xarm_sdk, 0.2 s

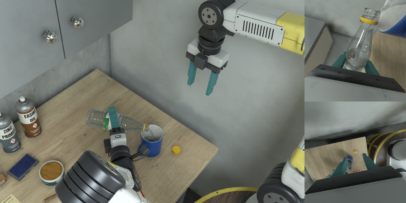R 442 -237 300, 0 0 -100, -100 -3 0, 56. L 662 -71 118, 80 -60 -1, -2 -1 -100, 59. Camera 130 441 997, 40 -55 -73, -77 -64 6
right.set_servo_cartesian([442.2, -237.2, 300.4, 179.8, 0.2, -88.5])
right.set_gripper_position(430)
left.set_servo_cartesian([662.4, -71.4, 117.8, -90.5, -0.9, -127.0])
left.set_gripper_position(454)

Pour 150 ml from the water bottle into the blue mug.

right.set_servo_cartesian([443.0, -234.6, 297.8, 179.7, 0.2, -79.5])
left.set_servo_cartesian([662.4, -71.2, 118.7, -90.3, -0.7, -127.0])
left.set_gripper_position(412)
